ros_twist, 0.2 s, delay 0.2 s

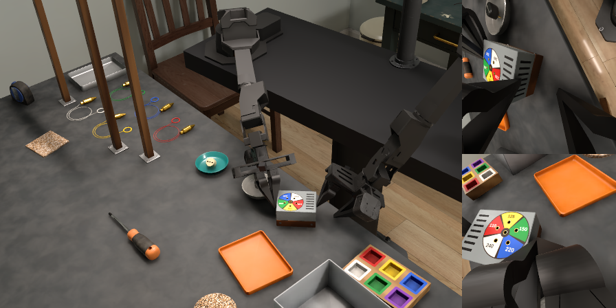R 508 103 38, 33 61 -72, 87 -49 -1, 0. L 437 211 35, 39 -48 -79, -48 62 -62, 50. Camera 1207 769 970, -51 -59 -63, -71 70 -7

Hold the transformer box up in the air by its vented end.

right_twist: {linear: {x: 0.039, y: -0.052, z: -0.015}, angular: {x: -0.02, y: 0.00, z: -0.03}}
right_gripper: {position: 0.000}
left_twist: {linear: {x: 0.047, y: -0.058, z: 0.067}, angular: {x: -0.39, y: -0.33, z: -0.01}}
left_gripper: {position: 0.051}
